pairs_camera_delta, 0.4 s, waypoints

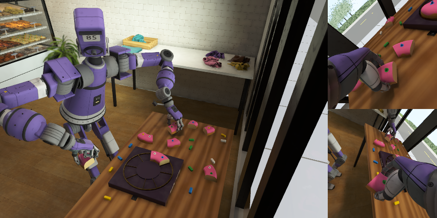R -351 227 1018, -4 86 52, 80 -28 53, 51, tips 14 13 124, 23 79 126, 6 79 126, -10 43 56. L 63 114 1394, -3 86 51, -78 -34 53, 49, tips 15 -13 124, 24 -77 125, 6 -77 125, -10 -40 61. Base. Camera 855, 3 -86 -51

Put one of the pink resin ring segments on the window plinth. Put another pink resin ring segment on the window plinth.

R: position x=+0 y=+0 z=+0 grip=-15 thumb thumb_x=+3 thumb_y=+29 thumb_z=-6 index index_x=-1 index_y=-15 index_z=-2 middle middle_x=-1 middle_y=-15 middle_z=-4 ring ring_x=+0 ring_y=+0 ring_z=+0 | L: position x=-42 y=+18 z=-99 rotation rx=-0.7 ry=+16.3 rz=+10.3 grip=-15 thumb thumb_x=+2 thumb_y=-30 thumb_z=-7 index index_x=-1 index_y=+16 index_z=-3 middle middle_x=-1 middle_y=+16 middle_z=-4 ring ring_x=+0 ring_y=-1 ring_z=-3 | base forward=+0 left=+0 turn_left=+0.0
